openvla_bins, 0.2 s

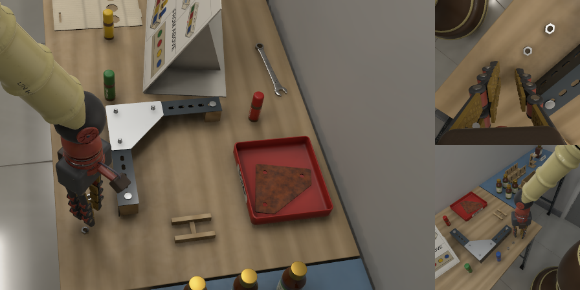R -243 120 1179, -11 59 80, 53 -65 55, 23. Camera 1079, 11 -59 -80

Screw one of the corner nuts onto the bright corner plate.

127 128 128 128 128 128 44
